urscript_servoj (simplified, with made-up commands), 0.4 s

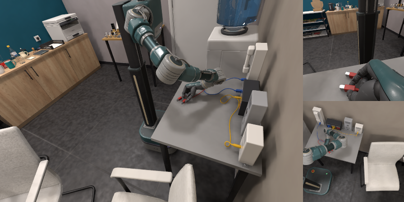R joints 60 41 -98 86 101 -102 -86, 316 -225 14, -35 -54 -77, -84 54 0, 0, tips 15 37 124, 17 57 125, 6 43 71, -10 40 63, -21 39 57. Torso joints 750. Base. Camera 473 -906 624, -38 67 -64, 92 36 -17
servoj([1.0424, 0.7168, -1.7044, 1.5018, 1.7674, -1.7851, -1.5035])
rq_move(255)
set_thumb([0.015, 0.037, 0.124])
set_index([0.017, 0.057, 0.125])
set_middle([0.006, 0.043, 0.071])
set_ring([-0.010, 0.040, 0.063])
set_little([-0.021, 0.039, 0.057])
set_torso([0.750])
set_base([0.000, 0.000, 0.0000])

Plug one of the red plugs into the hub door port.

servoj([1.0682, 0.7458, -1.6861, 1.5609, 1.7904, -1.8141, -1.4687])
set_thumb([0.021, 0.074, 0.103])
set_index([0.024, 0.020, 0.102])
set_middle([0.006, 0.044, 0.066])
set_ring([-0.010, 0.040, 0.059])
set_little([-0.021, 0.040, 0.053])
